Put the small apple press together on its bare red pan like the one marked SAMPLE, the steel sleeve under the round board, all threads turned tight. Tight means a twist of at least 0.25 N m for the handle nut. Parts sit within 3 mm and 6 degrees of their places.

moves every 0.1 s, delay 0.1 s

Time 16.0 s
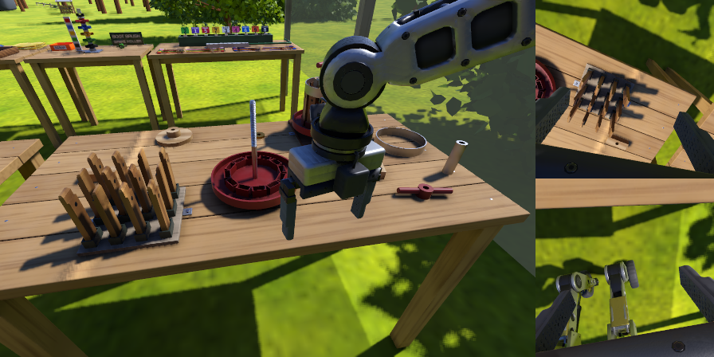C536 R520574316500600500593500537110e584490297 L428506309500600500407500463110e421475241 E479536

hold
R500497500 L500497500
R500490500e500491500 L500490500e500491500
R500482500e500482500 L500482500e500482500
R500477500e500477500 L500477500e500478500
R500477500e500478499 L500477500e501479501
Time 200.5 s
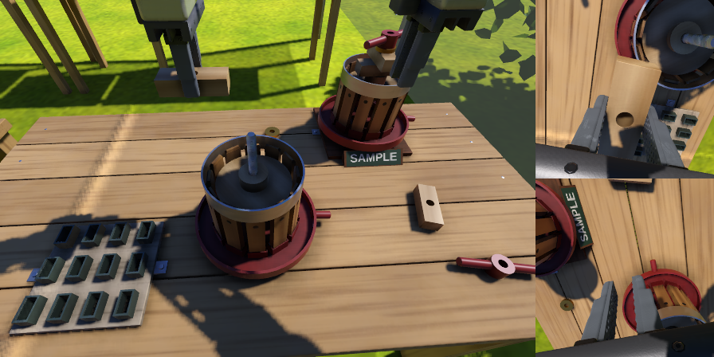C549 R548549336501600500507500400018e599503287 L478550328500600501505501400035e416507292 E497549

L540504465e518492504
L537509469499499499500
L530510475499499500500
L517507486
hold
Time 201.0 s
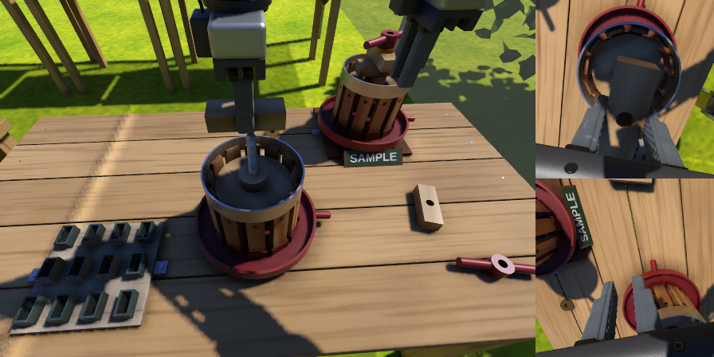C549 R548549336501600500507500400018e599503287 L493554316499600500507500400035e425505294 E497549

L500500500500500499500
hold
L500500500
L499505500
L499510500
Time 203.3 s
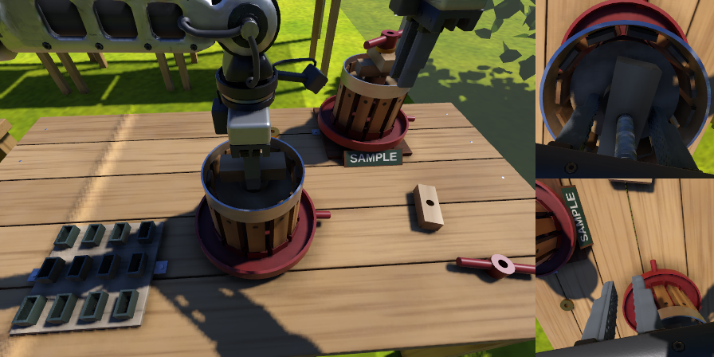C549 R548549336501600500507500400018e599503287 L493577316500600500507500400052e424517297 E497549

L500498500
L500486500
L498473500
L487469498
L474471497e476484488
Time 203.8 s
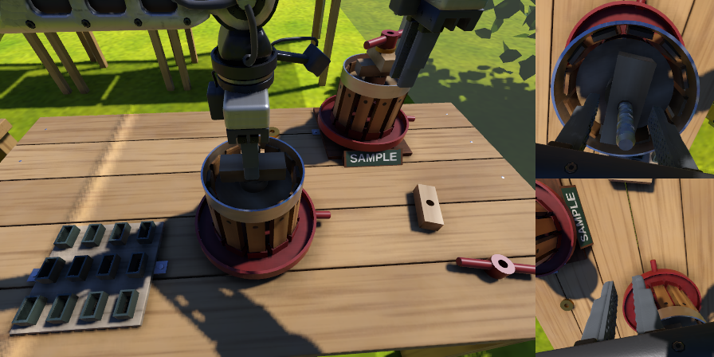C549 R548549336501600500507500400018e599503287 L489566315500600500507500400052e421513295 E497549

L462477496
R501502500500499500540 L456483495
R506511498500493500540 L453487494
R512520496500487500535 L453486494
R517525495500484500500 L454486494
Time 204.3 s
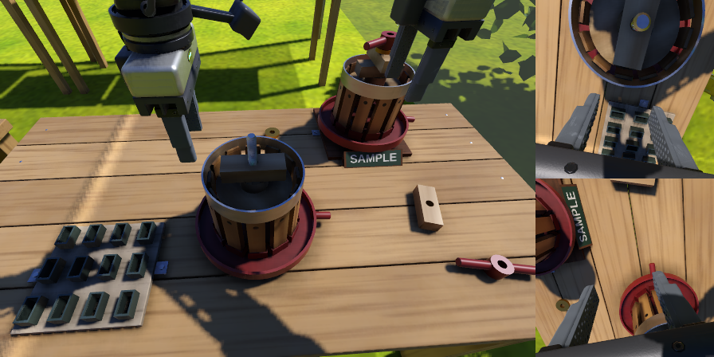C549 R551555335501600500520500402070e602506286 L465558312500600500507500400052e402510284 E497549

R518527495500483500500 L454486495
R517527496500482500500 L454486495
R517527495500482501500 L454487495e473500470
R518527495500482501500 L460488495e478501473
R518528495500482500500 L468490495
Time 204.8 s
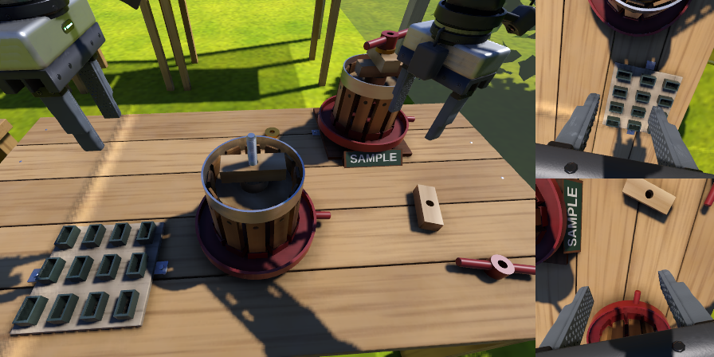C549 R561569332500600500551500414070e610514281 L442550309500600500507500400052e386511269 E497549

R517528495500482500500 L482495498
R517528495500483500500e510510490 L494499500
R518527495500483500500e510509489
R518527495500482500500e509510490 L500500500
R517528495500482500500
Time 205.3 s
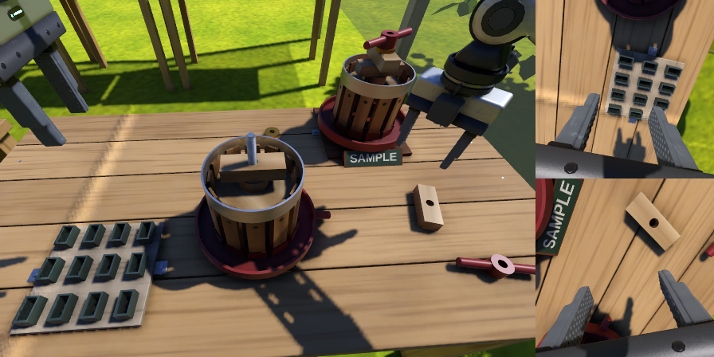C549 R570585330500600500577500436070e616521276 L439550309500600500507500400052e384512266 E497549

R517528495500482500500
R518527495500482500500
R518527495500482500500
R518527495500483500500
R517527495500483500500
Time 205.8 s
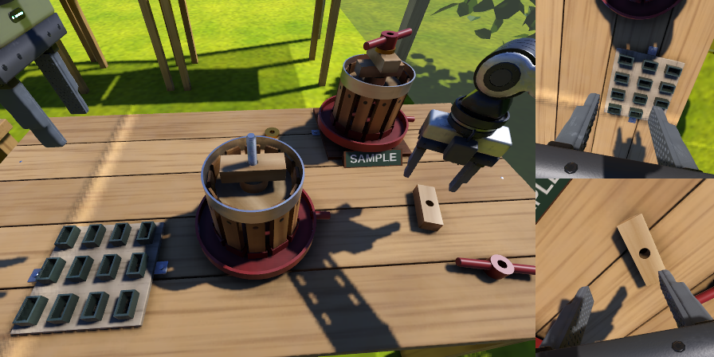C549 R579598327500600500592500461070e620527271 L439550309500600500507500400052e384512266 E497549

R516526496500486500500
R514523496500489500500
R509514497500494500500
hold
R500500500
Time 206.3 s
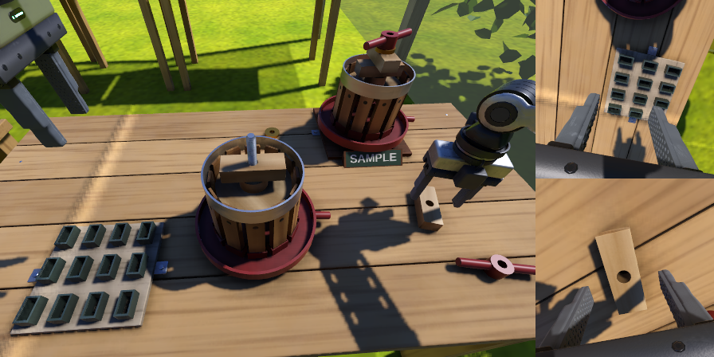C549 R584608325500600500597500477070e621530268 L439550309500600500507500400052e384512266 E497549

hold
R500501501
R500508501
R500516502
R500520501e497503507
R501519501e497502506
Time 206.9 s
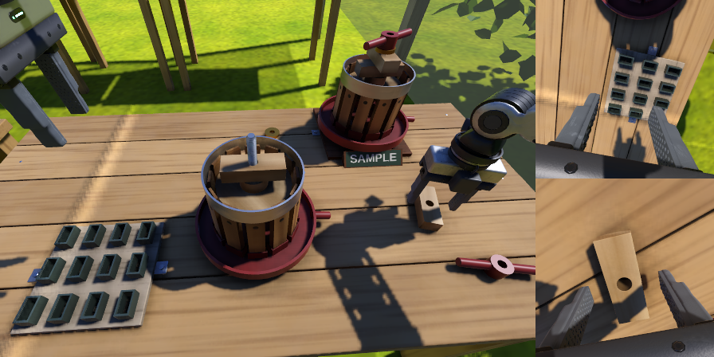C549 R584613326500600499597500477070e620531270 L439550309500600500507500400052e384512266 E497549

R500513500
R500506500
hold
hold
R500500500500500500460
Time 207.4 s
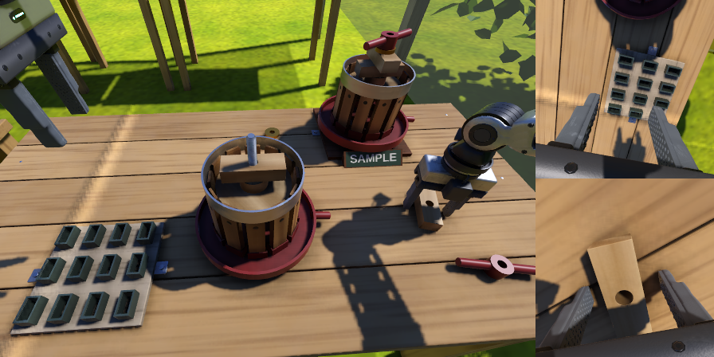C549 R585617326500600500597500477070e620532271 L439550309500600500507500400052e384512266 E497549

R500500500500500500460
R500500500500500500460
R500500500500500500490
R499498500500500500490
R497488500500499500490
R494476500
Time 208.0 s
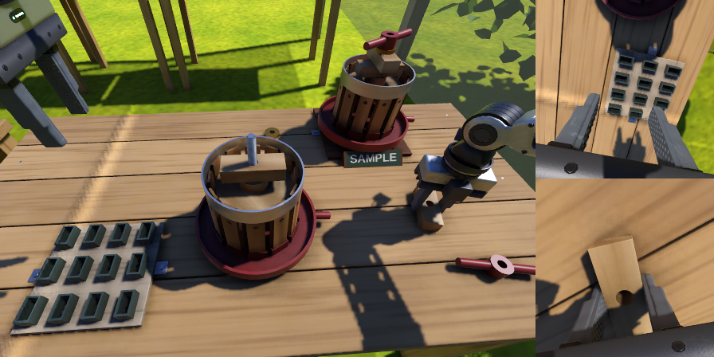C549 R584615326500600499597500478036e620531271 L439550309500600500507500400052e384512266 E497549

R487464499500498500500 L500500500
R481455498500497500500
R478451498500496500500
R478451498500496500500e497483503
R478452498499496500500
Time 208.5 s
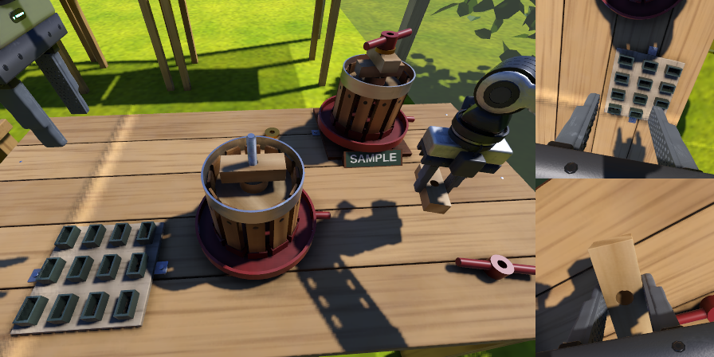C549 R575592325500600500599500483036e620525270 L439550309500600500507500400052e384512266 E497549

R477451498499497500500
R477451498500497500500
R477452498500496500500
R474454497500496501500
R470457497499496501500e485478514
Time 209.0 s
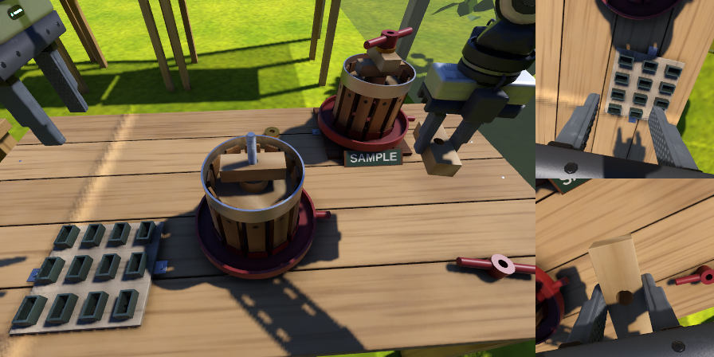C549 R564568324500600500599500489036e615515275 L439549309500600500507500400052e384512266 E497549

R463465496499496500500e479477519
R458474496500496500500e476478520
R461486496500497500500
R469494497500498500500
R474499497500498500500
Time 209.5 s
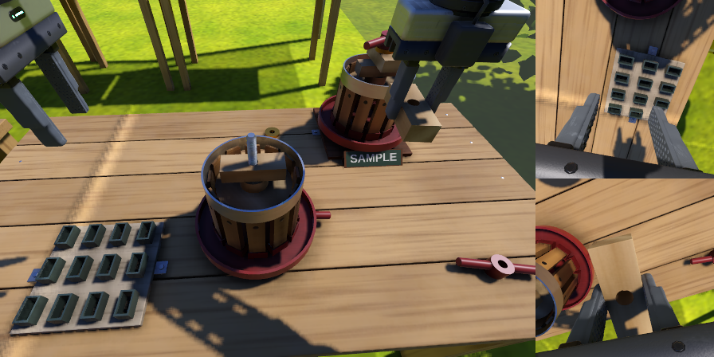C549 R543553321500600500600500496036e604506285 L439550309500600500507500400052e384512266 E497549

R474500497500498501500
R464500496500498501500
R453500495500497500500
R447500494500496500500e459488521
R446500494500496500500e457488518
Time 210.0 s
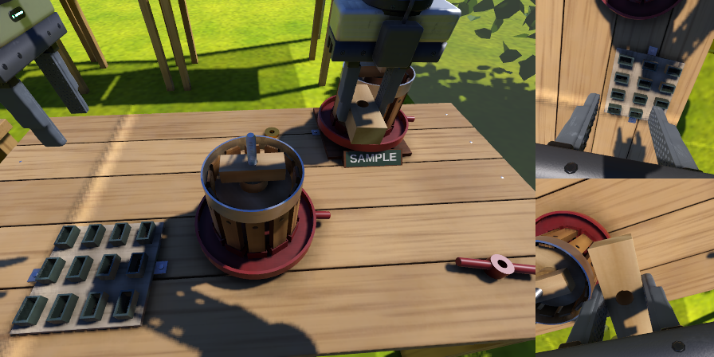C549 R524554319500600499600500500036e588502294 L439550309500600500507500400052e384512266 E497549

R447499494501497501500
R447500494500497501500
R453500495500497501500
R462500496500497500500
R478499498
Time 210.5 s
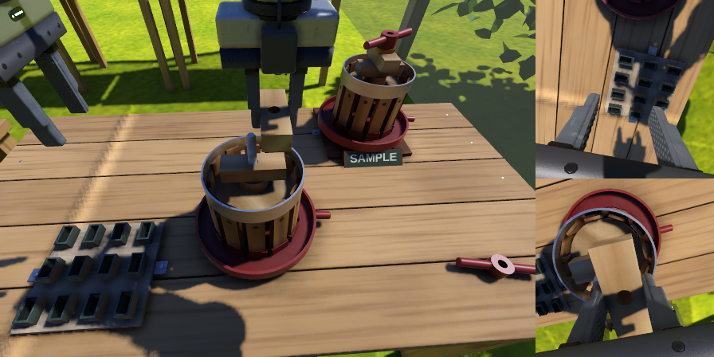C549 R495553316500600499600500507036e566499301 L439550309500600500507500400052e384512266 E497549

hold
R500500500
hold
R500501500
R501506501
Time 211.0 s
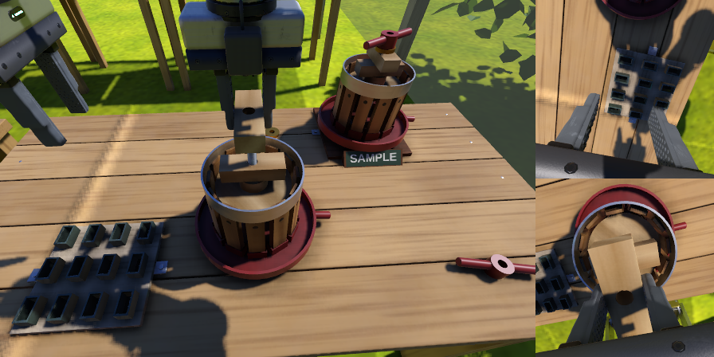C549 R493553316500600499600500507036e564500301 L439549309500600500507500400052e384512266 E497549

R501511501499500500500e501502501
R501514501
R500516500
R500523500
R500528500
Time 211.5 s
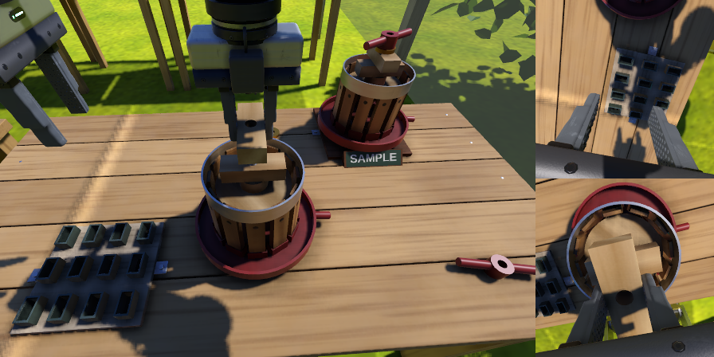C549 R493561316500600499600500507036e564503303 L439550309500600500507500400052e384512266 E497549

R500526500
R500518500
R500508500
hold
R500502500
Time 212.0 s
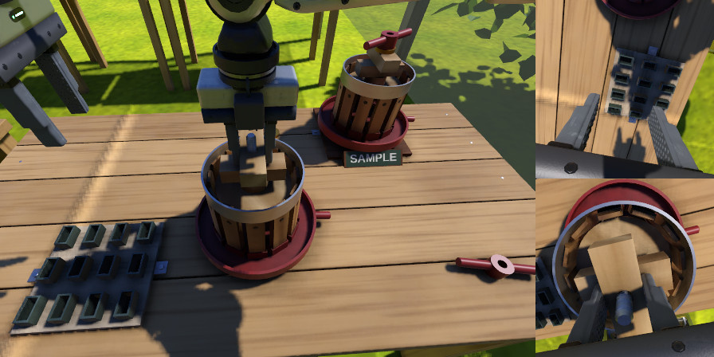C549 R493570316500600499600500507036e564507304 L439550309500600500507500400052e384512266 E497549

hold
R500502499500500500517
hold
hold
hold
R500497500
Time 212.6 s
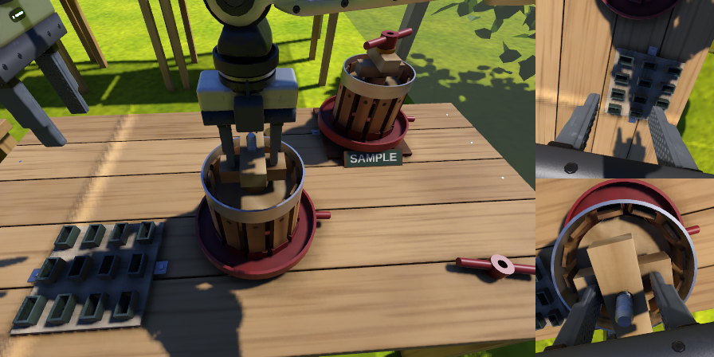C549 R493570316500600499600500507053e564507304 L439550309500600500507500400052e384512266 E497549

R500483501
R501470502499501500500e501485494
R502473507497506501500
R504484513496511501500
R506494519495515501500
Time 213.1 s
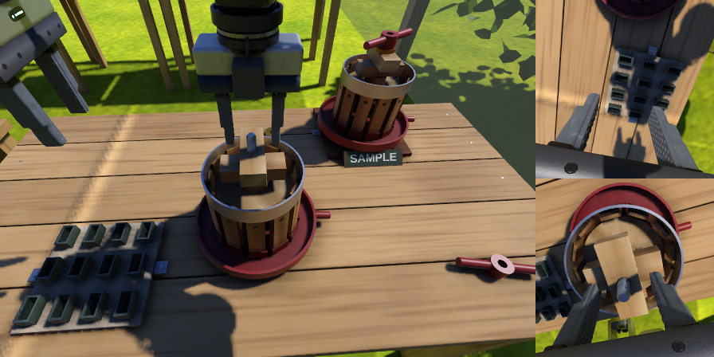C549 R494560319499600496600501499053e565503303 L439549309500600500507500400052e384512266 E497549

R507498521494517501500
R507500521493518501500
R507500521493518502523
R506501521494518502500
R506500521494517501500
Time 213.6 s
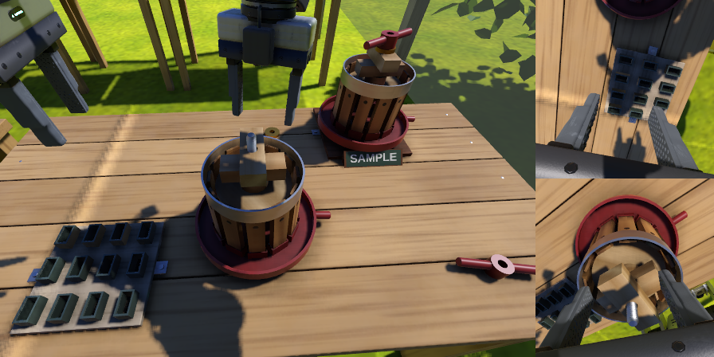C549 R498559331492598484593501463076e565507304 L439549309500600500507500400052e384512266 E497549

R506500522494517502500
R506500522494518503500
R506500522495518504500e499503502
R505500522495518504500e499504501
R505499522496518505500
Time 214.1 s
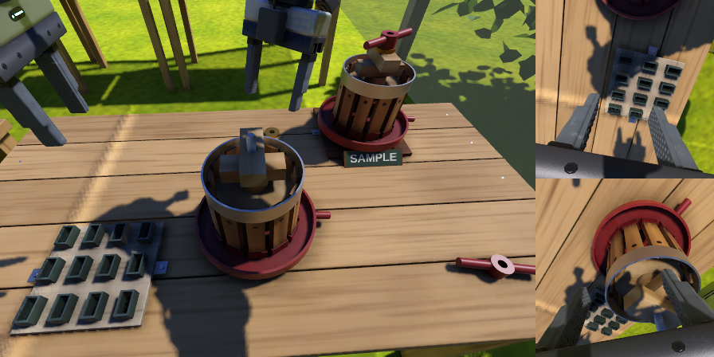C549 R501559342481596478578501437076e564510305 L439550309500600500507500400052e384512266 E497549

R505500522496517505500
R505501523495517505500
R505503523495518505500
R504507522496518505500
R504511521497517505500
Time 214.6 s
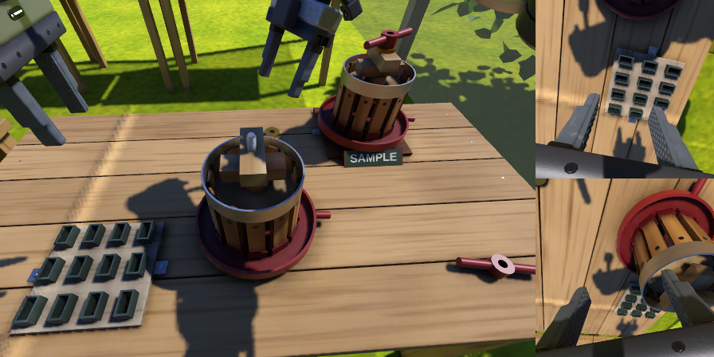C549 R504561354464591479553501415076e564515307 L439549309500600500507500400052e384512266 E497549

R503512517498517506500
R502512513500518506500
R501514511502518507500e524505497
R501516511502518507500
R501519511501518507500
